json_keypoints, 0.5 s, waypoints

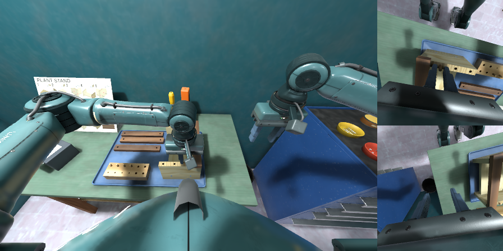R 368 -236 245, 0 1 -100, 2 100 1, 50. L 341 10 152, 1 -1 -100, 3 100 -1, 16. Base. Head 0 45. Camera 111 0 560, 71 0 -71, 0 -100 0
{"right": {"points": [367.6, -237.1, 365.5, 367.3, -271.0, 245.1, 368.7, -200.9, 245.8]}, "left": {"points": [340.2, 11.7, 272.1, 341.5, 28.5, 152.0, 340.5, -7.7, 152.3]}, "base": [0.0, 0.0, 0.000], "head": [-0.001, 0.787]}

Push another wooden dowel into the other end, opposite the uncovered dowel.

{"right": {"points": [367.7, -237.0, 365.2, 367.4, -270.9, 244.8, 368.8, -200.8, 245.5]}, "left": {"points": [340.2, 11.7, 284.7, 341.3, 28.6, 164.5, 340.3, -7.5, 164.9]}}
